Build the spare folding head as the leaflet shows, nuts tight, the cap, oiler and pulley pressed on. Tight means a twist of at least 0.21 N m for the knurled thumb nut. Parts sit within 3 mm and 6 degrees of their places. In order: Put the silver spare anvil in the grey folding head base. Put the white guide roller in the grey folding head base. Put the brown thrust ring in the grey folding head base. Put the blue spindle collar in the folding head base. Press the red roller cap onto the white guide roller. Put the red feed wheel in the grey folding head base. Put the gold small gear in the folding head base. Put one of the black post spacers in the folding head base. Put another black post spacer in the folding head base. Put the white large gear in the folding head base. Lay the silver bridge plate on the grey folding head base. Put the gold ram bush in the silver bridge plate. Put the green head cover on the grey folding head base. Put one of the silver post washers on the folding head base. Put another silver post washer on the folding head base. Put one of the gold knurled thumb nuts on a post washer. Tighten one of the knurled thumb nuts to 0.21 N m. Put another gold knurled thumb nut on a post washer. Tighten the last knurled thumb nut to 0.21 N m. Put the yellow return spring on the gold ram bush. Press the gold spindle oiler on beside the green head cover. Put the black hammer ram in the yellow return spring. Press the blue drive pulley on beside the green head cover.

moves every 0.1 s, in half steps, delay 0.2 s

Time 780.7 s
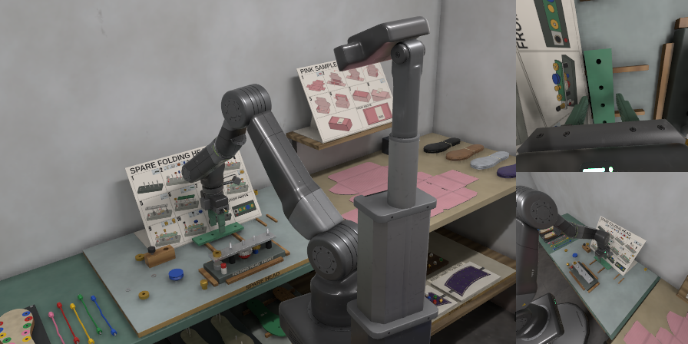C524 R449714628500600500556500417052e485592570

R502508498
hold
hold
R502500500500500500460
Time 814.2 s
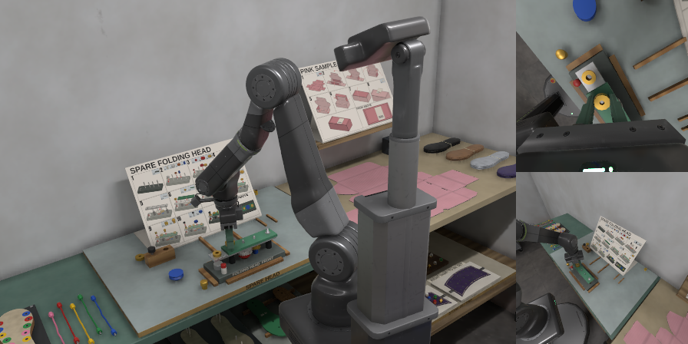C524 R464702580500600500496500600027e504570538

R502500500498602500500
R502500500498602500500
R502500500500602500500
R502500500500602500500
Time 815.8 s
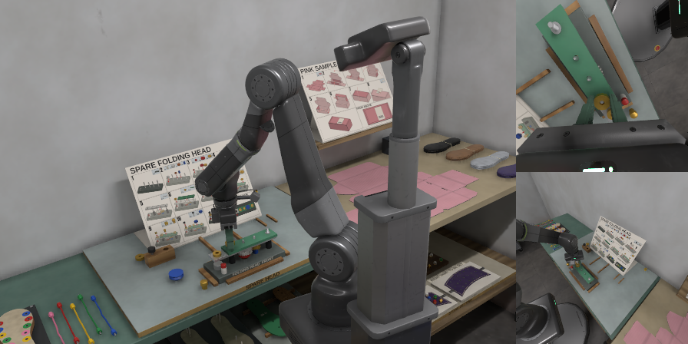C524 R464702580500600500496500400027e503571539

R502500500500530500500
hold
hold
R502500500500500500511
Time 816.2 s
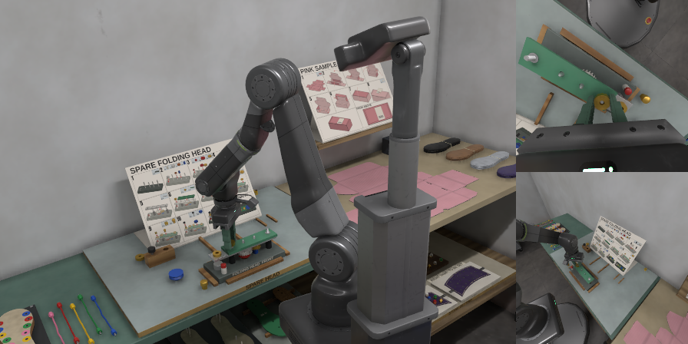C524 R464702580500600500469500405027e503571538

hold
hold
hold
R502500500500496500500
R502500500500476500500
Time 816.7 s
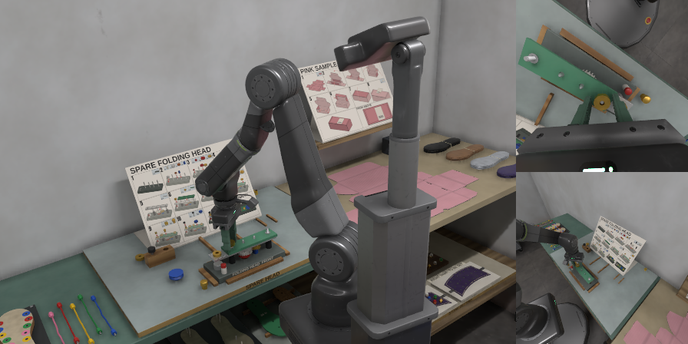C524 R464702580500600500469500405038e503571539

R502498500500452500500
R502498500500426500500
R500498500500404502500
R500498498500394502500
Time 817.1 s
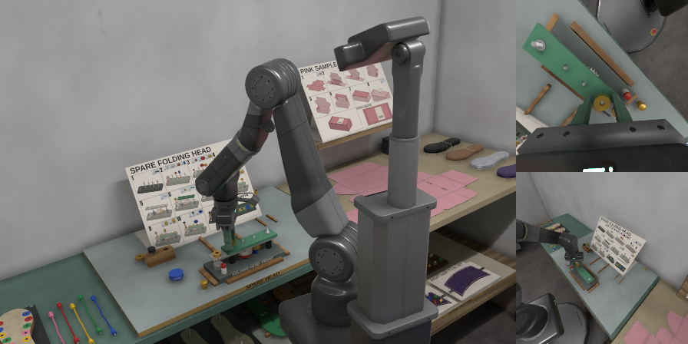C524 R464702581500600500495500400038e503571539

R502498498500390500500
R502498500500390500500
R502500500500392500500
R502500500500392500500
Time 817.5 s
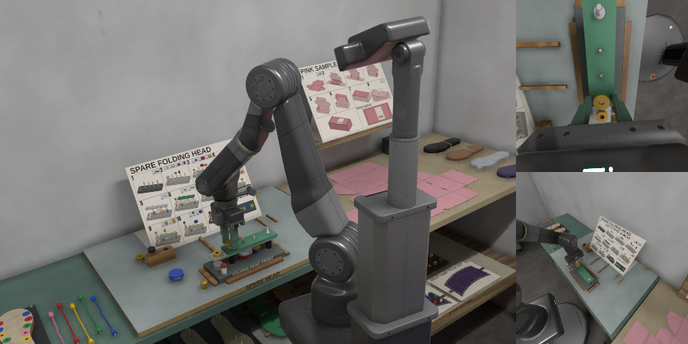C524 R464702580500600500569500428038e504570538

R502500500500392500500
R502498500500392500500
R502498500500392500500
R502500500500392500500
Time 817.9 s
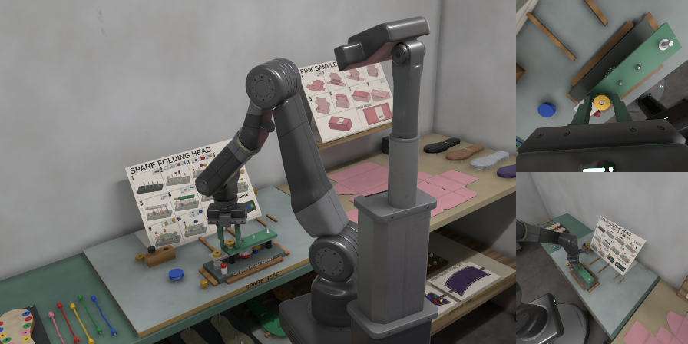C524 R464702580500600500600500502038e503571539

R502500500500390500500
R500498500500390500500
R500498500500392500500
R502500500500392500500
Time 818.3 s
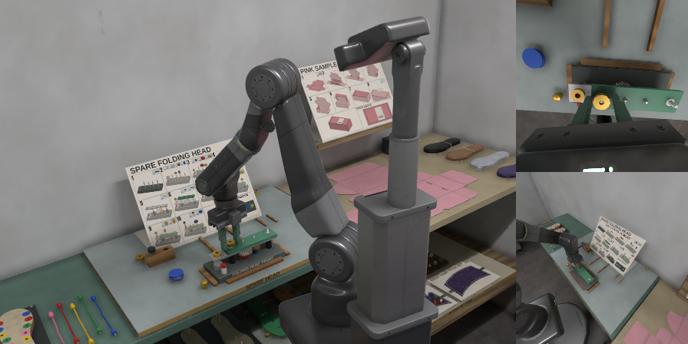C524 R464702580500600500565500576038e503571539

R502500500500392502500
R502500500500392502500
R502498500502392500500
R502498498502392500500
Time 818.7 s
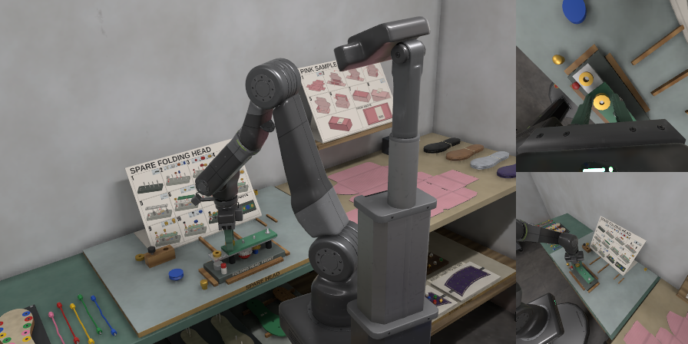C524 R464702581500600500488500599038e503571539

R502498498500390500500
R502500500500390500500
R502500500500392500500
R502500500500392500500
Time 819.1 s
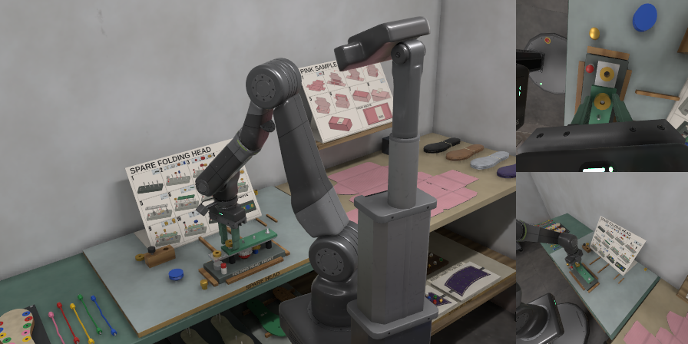C524 R464702580500600500418500558038e504570538

R500498500500392500500
R502498500500392500500
R502500500500396500500
R502500500500414500500
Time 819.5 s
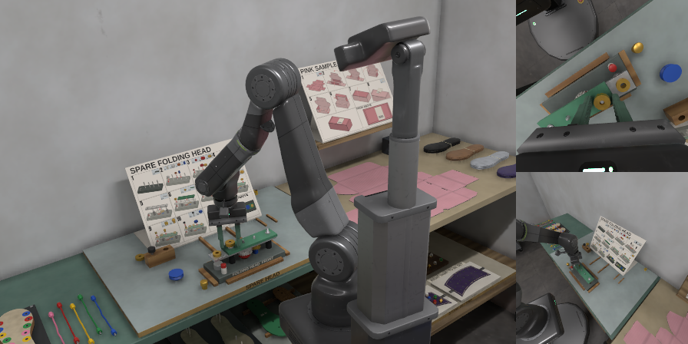C524 R464702580500600500402500479038e503571539

R500498500500438502500
R502498500500468502500
R502500500500490500500
hold
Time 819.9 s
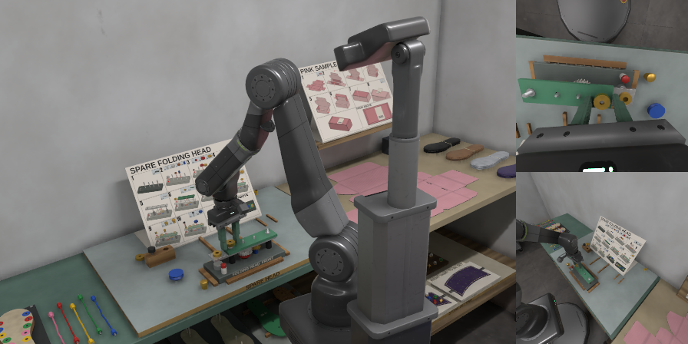C524 R464702581500600500430500429038e503571538

R502498500500500500462
hold
hold
hold
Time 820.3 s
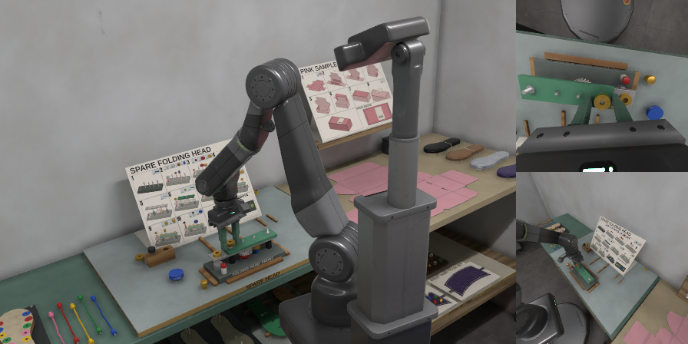C524 R464702581500600500431500427038e503571539

R502500500
hold
R502500500500504500500
R502500500500524500500
R502500500500548500500
R502500500500576500500
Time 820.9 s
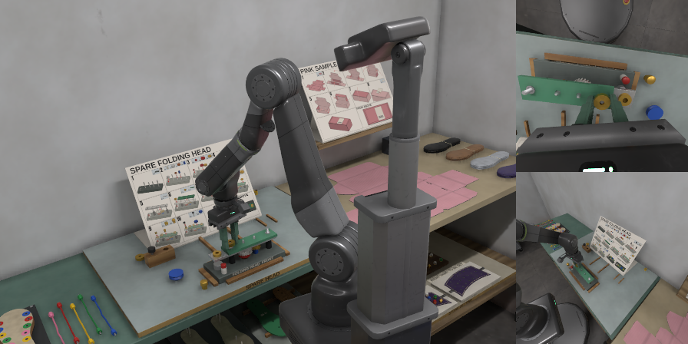C524 R464702580500600500430500428029e504570538

R502500500500598500500
R502500500500606500500
R502500500500608500500
R502500500500608500500
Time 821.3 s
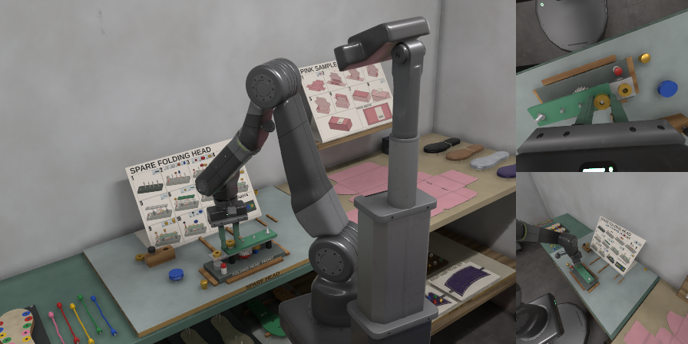C524 R464702580500600500403500475029e504570538

R502500500500610500500
R502500500500610500500
R502500500500608500500
R502500500500608500500
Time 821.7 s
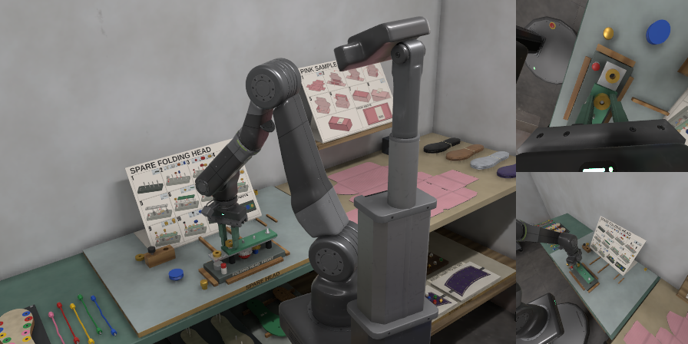C524 R464702580500600500417500555029e503570538

R502500500500608500500
R502500500500608500500
R504500500500610500500
R504500500500610500500
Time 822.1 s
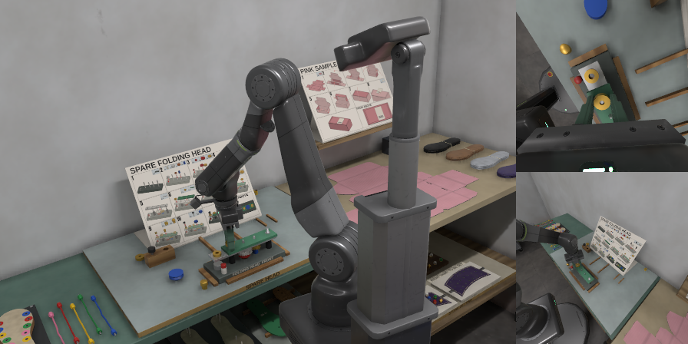C524 R464702580500600500484500599029e503571538

R504500500500608500500
R502500500500608500500
R502500500500610500500
R502500500500610502500
